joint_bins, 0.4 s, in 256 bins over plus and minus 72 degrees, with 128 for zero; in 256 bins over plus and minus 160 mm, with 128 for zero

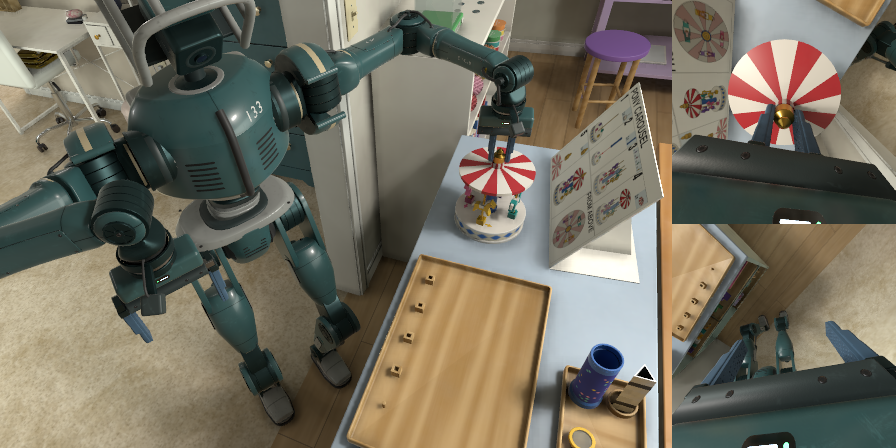R joints 117 53 -93 118 -67 99 -113, 365 -200 373, 0 0 -100, 0 -100 0, 110. L joints 97 109 -98 106 -93 90 130, 270 564 217, 0 0 -100, -73 -68 0, 26. Torso joints 424. Base. Camera 850 -165 940, -63 30 -72, 53 84 -11

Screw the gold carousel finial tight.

128 128 128 128 128 128 128 255 125 128 130 128 129 128 85 0 126 128 128 128
